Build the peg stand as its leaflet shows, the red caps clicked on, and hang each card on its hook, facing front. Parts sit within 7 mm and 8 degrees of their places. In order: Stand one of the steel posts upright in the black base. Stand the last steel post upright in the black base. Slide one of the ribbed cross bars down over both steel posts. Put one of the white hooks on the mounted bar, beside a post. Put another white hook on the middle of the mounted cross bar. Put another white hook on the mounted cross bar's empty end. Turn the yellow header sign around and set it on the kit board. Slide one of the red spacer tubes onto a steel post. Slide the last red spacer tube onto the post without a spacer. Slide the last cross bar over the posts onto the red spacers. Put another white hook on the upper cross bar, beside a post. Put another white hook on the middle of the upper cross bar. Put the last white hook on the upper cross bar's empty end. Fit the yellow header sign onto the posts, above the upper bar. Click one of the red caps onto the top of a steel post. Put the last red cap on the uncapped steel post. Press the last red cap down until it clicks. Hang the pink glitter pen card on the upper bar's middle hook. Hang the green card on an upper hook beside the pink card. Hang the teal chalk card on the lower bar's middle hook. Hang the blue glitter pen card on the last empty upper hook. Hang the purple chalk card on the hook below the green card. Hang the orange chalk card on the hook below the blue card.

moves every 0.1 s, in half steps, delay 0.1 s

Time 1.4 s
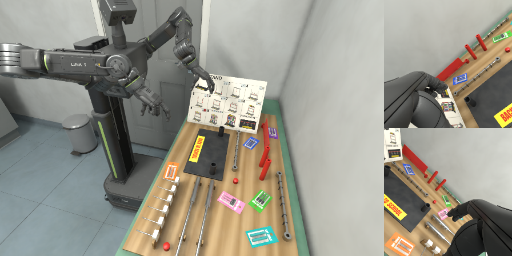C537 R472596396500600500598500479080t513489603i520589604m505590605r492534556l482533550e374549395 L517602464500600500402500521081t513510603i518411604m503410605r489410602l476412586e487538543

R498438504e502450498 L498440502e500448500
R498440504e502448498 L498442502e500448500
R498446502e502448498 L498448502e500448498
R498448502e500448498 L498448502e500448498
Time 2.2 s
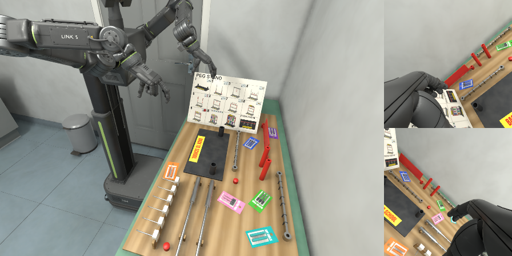C537 R472578396500600500598500479080t513489603i520589604m505590605r492534555l482533550e374534395 L517584464500600500402500521081t513510603i518411604m503410605r489410602l476412586e487522544

R498476502
L498490502
hold
hold
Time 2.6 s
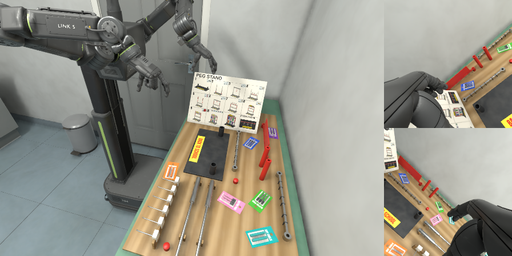C537 R472573396500600500598500479080t513489603i520589604m505590605r492534555l482533550e374528395 L517580464500600500402500521081t513510603i518411604m503410605r489410602l476412586e487516543

hold
R506502494t500505501i500492501m500494500
R517512485t500511501i500486501m500489500
R532536469500502500500t500511501i500486501m500488500
R541562461t500513500i500489500m500488500
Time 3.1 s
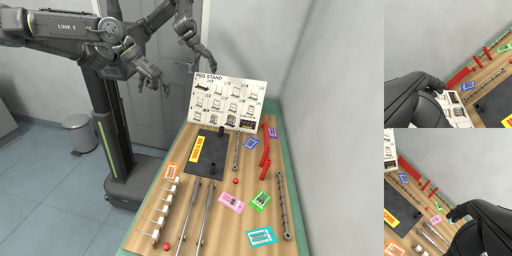C537 R473574394500600500598500479070t513497605i520578606m505582605r492534555l482533550e377529393 L517580464500600500402500521081t513510603i518411604m503410605r489410602l476412586e487516543

R547584454t500512500i500489500m500488500
R548598452t500512500m500488500
R548606452498502498500t500510500i500496500m500495500l500500499
R548608452t500501500i500498500l501500500
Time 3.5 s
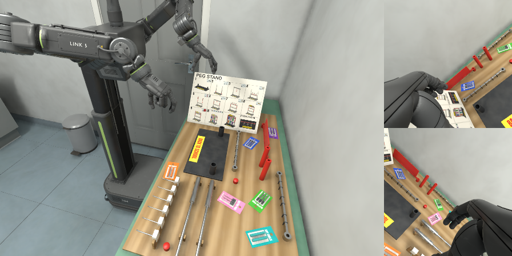C537 R481586387499600501598501478045t513509605i520567606m505569605r492534555l482533550e383533388 L517580464500600500402500521081t513510603i518411604m503410605r489410602l476412586e487516543

R547610454t500501500i500498500m500498500l501500500
R547610454498502498500t501514497i499491498m500490498r500500499l500500499
R547610454t500501500i500499500m500498500r500500501l499500500
R547610452i500502500r500500501
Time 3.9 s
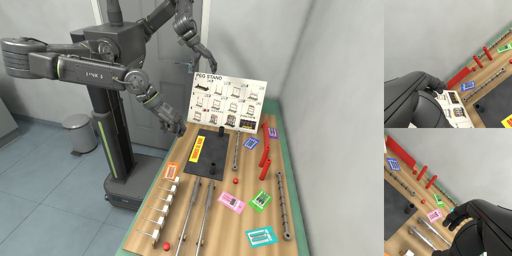C537 R490607378500600501597500478029t513519604i519560605m505561605r492534555l482533549e395553379 L517580464500600500402500521081t513510603i518411604m503410605r489410602l476412586e487516543

R545612452l500500501
R545614454498504500500t500497500
R545614456r500500499
R545614460
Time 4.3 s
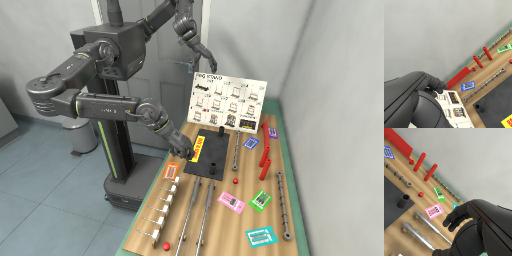C537 R497624370500600501597500477038t513514605i520564605m505565605r492534556l482533550e400574379 L517580464500600500402500521081t513510603i518411604m503410605r489410602l476412586e487516543

R543614463
R540612467
R534600471498502498500
R524586478
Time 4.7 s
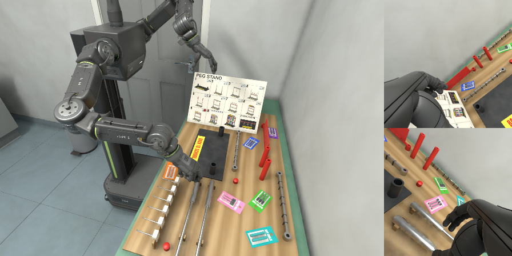C537 R506646362499600501597501476038t513514604i520564605m505565605r492534555l482533550e412596385 L517580464500600500402500521081t513510603i518411604m503410605r489410602l476412586e487516543

R515566485
R510548493
R504528498
hold
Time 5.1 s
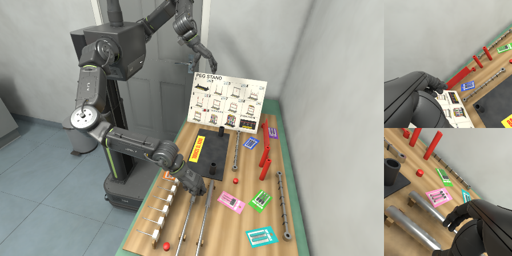C537 R509657359500600501597500475038t513514604i520564605m505565605r492534555l482533550e417601388 L517580464500600500402500521081t513510603i518411604m503410605r489410602l476412586e487516543

hold
hold
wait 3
R496494504
hold
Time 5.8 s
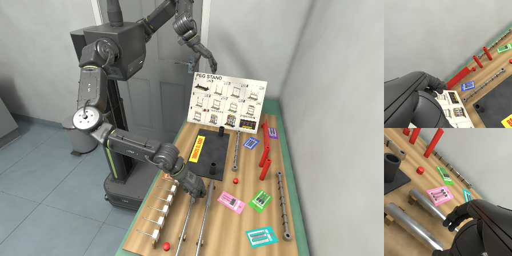C537 R509658359500600500597500475038t513514604i520564605m505565605r492534555l482533550e417601388 L517580464500600500402500521081t513510603i518411604m503410605r489410602l476412586e487516543

hold
R498498504
hold
hold
R498514502t500501500m500499500
